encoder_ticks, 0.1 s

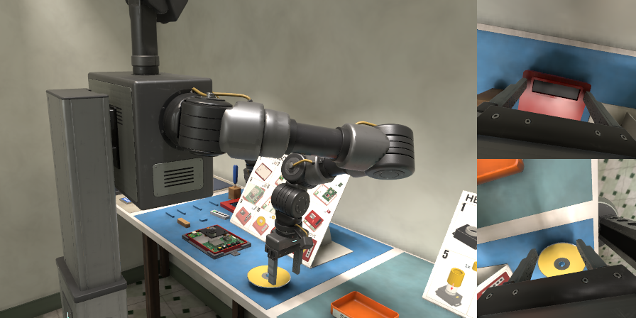R joints 82 30 -119 133 -66 -27 93, 325 -205 54, 0 5 -100, -100 -9 0, 76. L joints 86 29 -127 61 -46 8 -50, 655 370 32, 17 1 -98, 2 -100 0, 110. Torso joints 795. Base. Camera -322 -976 622, 53 81 -25, 84 -54 1
2984,2395,699,3562,1294,1740,3102,76,3028,2379,605,2740,1527,2139,1481,110,795,0,0,2048

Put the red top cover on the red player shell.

2984,2395,699,3562,1295,1741,3102,76,3028,2379,605,2740,1526,2139,1481,70,795,0,0,2048
